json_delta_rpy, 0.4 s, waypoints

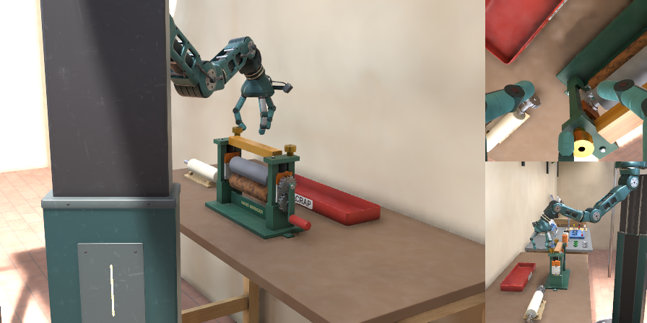R 604 -300 241, 0 0 -100, -71 71 0, 72, tips 0 -46 152, 40 23 152, -35 20 152. Base. Camera -1206 -202 574, 97 -3 -24, -3 -100 1

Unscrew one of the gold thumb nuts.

{"arm": {"position": {"x": -6.0, "y": 31.5, "z": -1.7}, "rotation": {"roll": -0.1, "pitch": 0.2, "yaw": 0.2}, "grip": 0.55, "thumb": {"thumb_x": 0.0, "thumb_y": -0.1, "thumb_z": -0.2}, "index": {"index_x": 0.2, "index_y": 0.2, "index_z": -0.1}, "middle": {"middle_x": -13.1, "middle_y": 7.7, "middle_z": 1.0}}, "base": {"forward": 0.1, "left": 0.0, "turn_left": 0.0}}
